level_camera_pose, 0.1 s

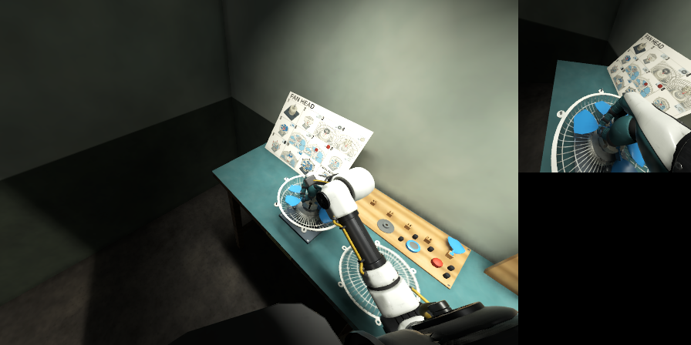R 148 572 434, -29 96 -2, -10 -1 99, 0, tips 14 39 124, 16 53 126, 6 44 65, -10 41 58, -20 38 54. Base. Head -15 46. Camera 708, 0 72 69, 100 0 0
R537643358471596498490499599000t500500500i500500500m500500500r500500500l500500500 B500500500 E500500

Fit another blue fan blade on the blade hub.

Rt502511496i502487495m500500501l500501500
